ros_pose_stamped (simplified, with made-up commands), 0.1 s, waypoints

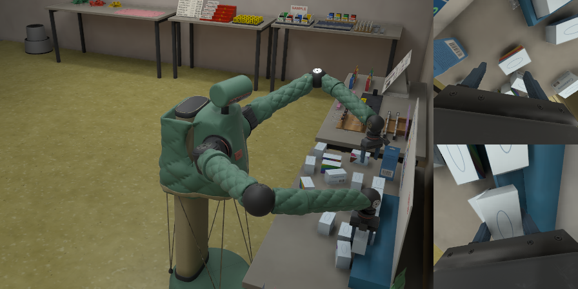R 807 -288 130, -1 1 -100, 100 0 -1, 54. L 762 353 185, 1 0 -100, -70 -72 0, 80. Base. Camera 826 -1901 1334, -35 82 -46, 92 40 1
right_pose: {position: {x: 0.8074, y: -0.2875, z: 0.1299}, orientation: {x: -0.709, y: -0.706, z: -0.001, w: 0.005}}
right_gripper: {position: 0.0542}
left_pose: {position: {x: 0.7617, y: 0.3533, z: 0.1848}, orientation: {x: 0.926, y: -0.376, z: 0.003, w: 0.000}}
left_gripper: {position: 0.0795}
base: {forward: 0.0000, left: 0.0000, turn_left: 0.000}

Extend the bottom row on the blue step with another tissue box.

right_pose: {position: {x: 0.8273, y: -0.2790, z: 0.1231}, orientation: {x: -0.709, y: -0.705, z: -0.004, w: 0.003}}
right_gripper: {position: 0.0523}
left_pose: {position: {x: 0.7424, y: 0.4430, z: 0.1613}, orientation: {x: 0.961, y: -0.278, z: 0.002, w: 0.001}}
base: {forward: 0.0001, left: -0.0005, turn_left: 0.000}
